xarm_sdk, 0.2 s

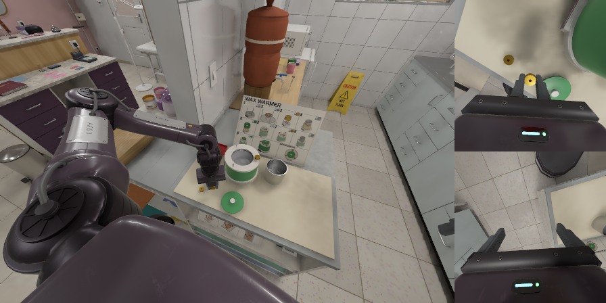R 458 -353 336, 0 0 -100, 0 100 0, 110. L 372 289 72, 1 0 -100, 69 -73 0, 22. Base. Head 34 48. Camera 121 44 690, 56 37 -74, 55 -83 0
right.set_servo_cartesian([458.2, -352.5, 336.2, -179.9, 0.0, -180.0])
right.set_gripper_position(850)
left.set_servo_cartesian([372.3, 288.9, 72.3, 179.7, -0.2, 43.3])
left.set_gripper_position(171)
base.move(0.0, 0.0, 0.0)
head.move(33.6, 48.0)

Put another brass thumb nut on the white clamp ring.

right.set_servo_cartesian([458.3, -352.6, 336.1, -179.9, 0.0, -180.0])
left.set_servo_cartesian([377.4, 287.4, 110.0, 179.8, 0.0, 48.9])
left.set_gripper_position(99)
base.move(-0.1, 0.0, 0.0)
